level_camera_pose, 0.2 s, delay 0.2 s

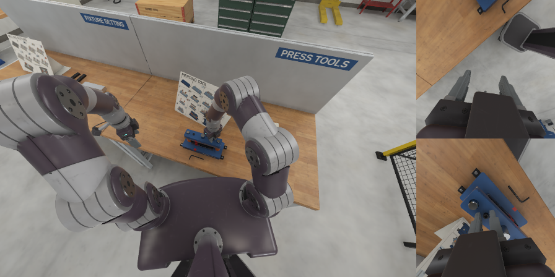R 27 724 420, 0 100 1, -80 1 -60, 20. L -332 554 322, 0 100 1, 36 1 -93, 66. Base. Camera 867, 0 86 50, 100 0 0
R507681355500600501420501440020 L417638330500600501536501407066 B500500500

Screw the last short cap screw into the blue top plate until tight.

R507681355500600501431501428020
